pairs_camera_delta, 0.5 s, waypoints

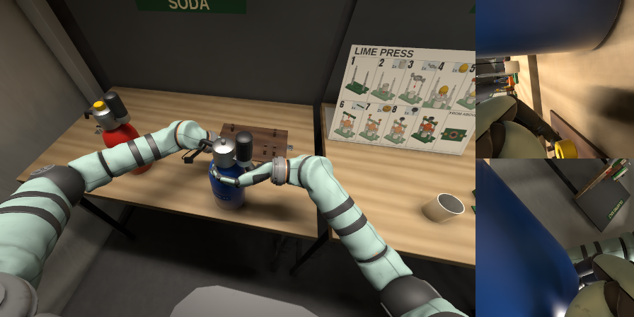R -32 8 487, -75 -51 42, -66 60 -46, 50, tips 7 10 105, 14 78 105, 3 66 105. L 4 -18 671, 39 -3 92, -85 -39 35, 8, tips 14 -25 104, 13 -53 105, 6 -37 54. Base. Head 12 43. Camera 558, -3 -62 -78

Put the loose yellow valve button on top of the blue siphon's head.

R: position x=+2 y=+1 z=+5 rotation rx=+0.2 ry=+0.3 rz=-0.2 grip=-15 thumb thumb_x=+8 thumb_y=+25 thumb_z=-3 index index_x=+2 index_y=-20 index_z=+1 middle middle_x=+1 middle_y=-9 middle_z=-2 | L: position x=-15 y=-50 z=+7 rotation rx=-0.1 ry=+0.0 rz=+0.0 grip=-8 thumb thumb_x=+2 thumb_y=-19 thumb_z=-6 index index_x=+4 index_y=+20 index_z=-8 middle middle_x=+0 middle_y=-1 middle_z=+0 | base forward=+0 left=+0 turn_left=+0.0 | head pan=-0.2 tilt=+0.0
